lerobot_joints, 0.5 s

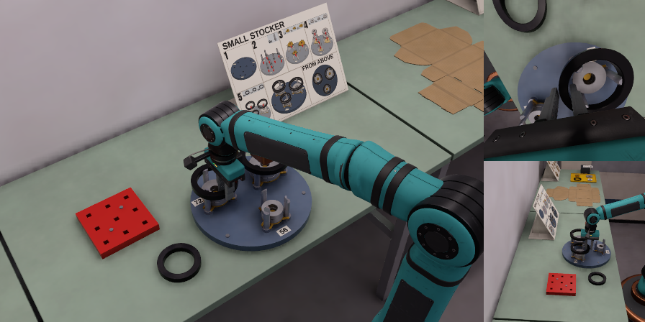R joints -32 -9 114 0 74 101, 480 264 907, 0 0 -100, 93 36 0, 23. Camera -428 429 1899, 70 -16 -69, -24 -97 -2
{"j1.pos": -32.1, "j2.pos": -8.9, "j3.pos": 114.3, "j4.pos": 0.1, "j5.pos": 74.5, "j6.pos": 101.3, "grip.pos": 21}

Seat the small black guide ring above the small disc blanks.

{"j1.pos": -38.9, "j2.pos": -10.9, "j3.pos": 111.9, "j4.pos": 0.1, "j5.pos": 78.9, "j6.pos": 108.0, "grip.pos": 21}
